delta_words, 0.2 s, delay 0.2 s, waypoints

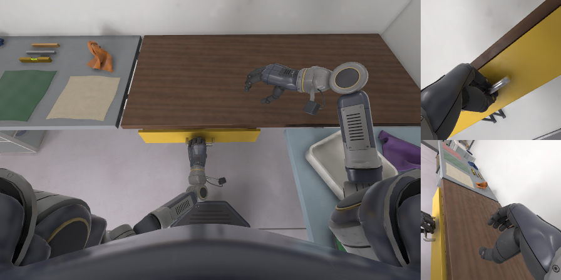R 150 431 387, -33 92 21, -78 -39 49, 50, tips 15 14 124, 21 79 125, 4 80 125, -13 80 122, -28 82 109. L -38 712 352, -1 55 84, -1 84 -55, 0, tips 13 -44 123, 21 -49 125, 4 -48 123, -12 -46 120, -27 -56 108. Base. Head 0 63. Camera 1413, 0 89 45, 100 0 0

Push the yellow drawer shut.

R right 0 tipaway 0 open 1t500500500i499500500m500500500r500500500l500500500 L up 4 away 10 tipaway 0t506470483i498517491m501503498r500500500l500500500 B500500500 E500500
